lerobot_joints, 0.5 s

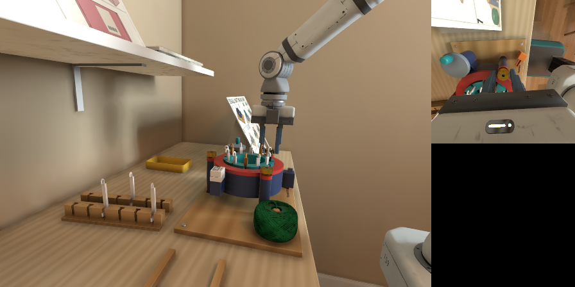R joints 23 9 117 0 54 -122, 449 -163 908, 0 0 -100, -99 -17 0, 31. Torso joints 359. Base. Camera 362 482 1060, 36 -91 -22, -93 -37 3
{"j1.pos": 22.7, "j2.pos": 9.2, "j3.pos": 116.9, "j4.pos": -0.1, "j5.pos": 54.1, "j6.pos": -122.4, "grip.pos": 28, "t1.pos": 359.5, "forward.pos": 0.0, "left.pos": 0.0, "turn_left.pos": 0.0}

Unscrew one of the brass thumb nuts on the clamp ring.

{"j1.pos": 22.8, "j2.pos": 9.2, "j3.pos": 117.0, "j4.pos": 0.2, "j5.pos": 53.9, "j6.pos": -52.4, "grip.pos": 28, "t1.pos": 359.4, "forward.pos": 0.0, "left.pos": 0.0, "turn_left.pos": 0.0}
